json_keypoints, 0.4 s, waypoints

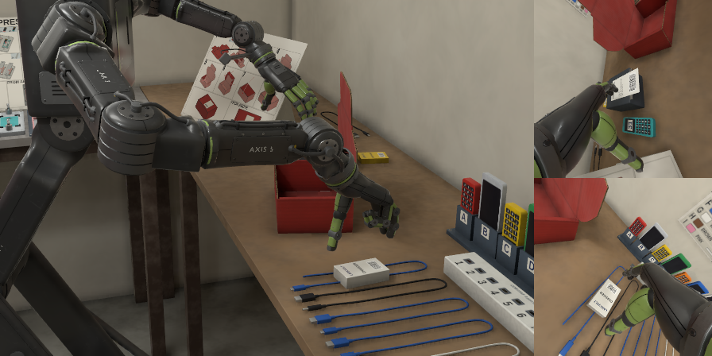R 538 -329 888, 0 0 -100, 87 50 0, 96, tips 15 -12 123, 24 106 124, 6 106 125, -10 40 66, -21 39 59. L 434 357 911, 16 13 -98, -67 74 -1, 96, tips 15 27 114, 21 -122 113, 4 -124 114, -13 -125 110, -29 -121 89. Base. Camera 356 -1595 1471, 2 94 -35, 100 -2 -1
{"right": {"points": [539.0, -329.5, 1007.8, 488.2, -358.2, 887.9, 588.7, -300.2, 887.6], "thumb": [14.6, -12.5, 122.8], "index": [23.6, 105.8, 124.3], "middle": [6.2, 106.1, 125.2], "ring": [-9.8, 40.3, 65.9], "little": [-21.0, 39.1, 59.3]}, "left": {"points": [415.7, 341.7, 1028.9, 395.6, 399.8, 910.6, 473.4, 313.7, 912.0], "thumb": [15.2, 27.4, 113.9], "index": [21.0, -122.1, 112.8], "middle": [4.0, -123.9, 113.8], "ring": [-12.6, -124.8, 109.9], "little": [-29.2, -120.6, 88.5]}, "base": [0.0, 0.0, 0.000]}

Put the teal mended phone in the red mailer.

{"right": {"points": [544.1, -316.0, 1003.2, 489.2, -336.6, 883.5, 597.4, -294.7, 882.9], "thumb": [14.7, -12.4, 122.4], "index": [23.5, 104.9, 124.3], "middle": [6.1, 106.3, 125.1], "ring": [-9.8, 40.4, 65.4], "little": [-21.6, 38.9, 59.3]}, "left": {"points": [434.4, 347.2, 1022.3, 396.6, 390.5, 902.0, 496.4, 331.4, 905.4], "thumb": [15.3, 30.8, 112.0], "index": [21.0, -123.7, 111.9], "middle": [4.0, -124.1, 113.7], "little": [-29.1, -120.6, 88.6]}}
